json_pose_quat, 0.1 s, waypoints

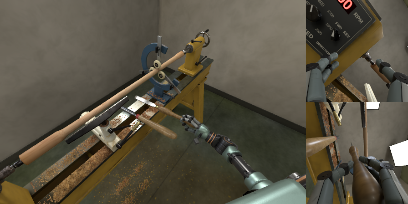R 528 -319 1033, 83 56 7, -5 -7 100, 12, tips 0 -15 143, 12 12 145, -12 16 146. L 245 390 1106, 79 60 13, 35 -61 71, 90, tips 0 55 146, 12 -53 146, -12 -52 147. Base. Head -17 46. Camera 128 -25 1659, 66 -20 -72, -29 -96 0
{"right": {"position": [0.528, -0.319, 1.033], "rotation": [0.334, 0.327, 0.596, 0.653], "gripper": 0.012, "thumb": [0.000, -0.015, 0.143], "index": [0.012, 0.012, 0.145], "middle": [-0.012, 0.016, 0.146]}, "left": {"position": [0.245, 0.390, 1.106], "rotation": [0.055, 0.495, 0.439, 0.748], "gripper": 0.090, "thumb": [0.000, 0.055, 0.146], "index": [0.012, -0.053, 0.146], "middle": [-0.012, -0.052, 0.147]}, "base": [0.000, 0.000, 0.000], "head": [-0.299, 0.801]}

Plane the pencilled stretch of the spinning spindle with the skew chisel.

{"right": {"position": [0.570, -0.316, 1.025], "rotation": [0.340, 0.324, 0.587, 0.660], "gripper": 0.000, "thumb": [0.000, 0.006, 0.133], "index": [0.012, -0.002, 0.138], "middle": [-0.012, -0.004, 0.137]}, "left": {"position": [0.189, 0.449, 1.092], "rotation": [0.004, 0.403, 0.499, 0.767], "thumb": [0.000, 0.054, 0.146]}, "base": [0.000, 0.000, -0.001], "head": [-0.308, 0.796]}
